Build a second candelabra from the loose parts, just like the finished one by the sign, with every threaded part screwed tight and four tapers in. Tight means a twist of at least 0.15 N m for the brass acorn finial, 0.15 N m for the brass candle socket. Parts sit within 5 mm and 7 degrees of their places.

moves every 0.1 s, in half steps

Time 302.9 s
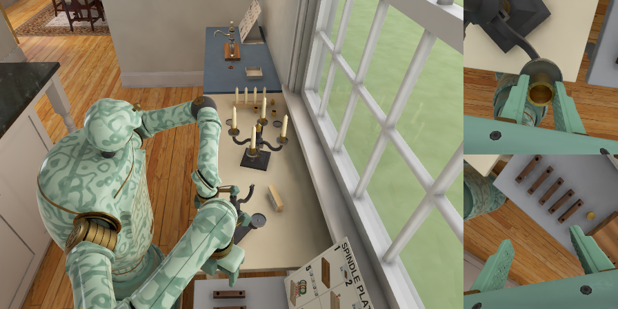C543 R493678332499600500586501448069e445652287 L484719398502600503485503401029e478651469

L500500500501614503500e499498502
L500500500501606503500
L498500499501566503500
L498500499500524500500
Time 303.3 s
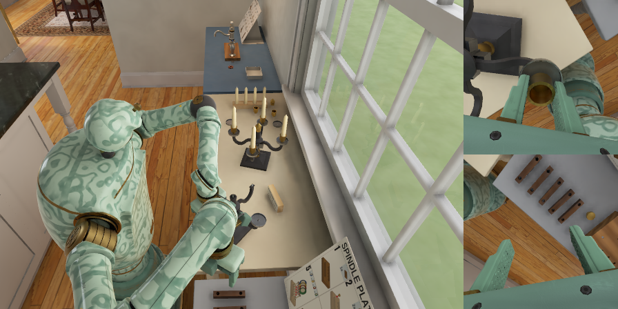C543 R493678332499600500586501448069e445652287 L484719398502600503425503434029e477650468

hold
hold
L500500500500500500511
hold
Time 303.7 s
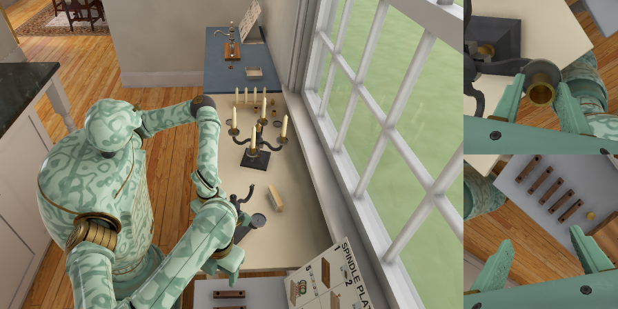C543 R493678332499600500586501448069e445652287 L484719398503600503423504436040e477650468

hold
hold
L498498499500492500500
L498498499498454499500
L498500499496412499500
